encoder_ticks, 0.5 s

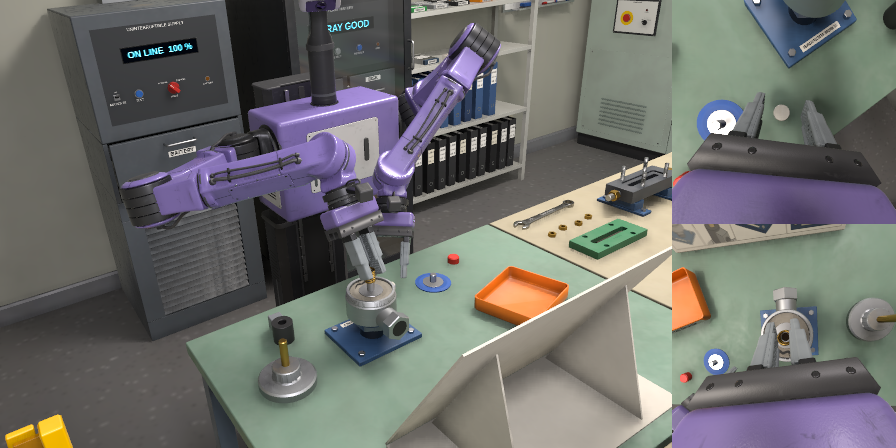R joints 97 61 97 121 46 99 24, 521 -203 146, 48 5 -87, 10 -99 0, 19. L joints 134 6 54 121 71 36 68, 408 -84 45, 38 -37 -85, -70 -71 0, 52. Torso joints 676. Camera 1247 -691 666, -78 45 -44, 53 85 -7
3155,2743,3154,3421,2572,3179,2320,19,3578,2114,2664,3422,2851,2458,2820,52,676

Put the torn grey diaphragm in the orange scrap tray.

3225,2890,3145,3435,2565,3267,2289,0,3612,2143,2785,3267,3125,2598,2472,52,676
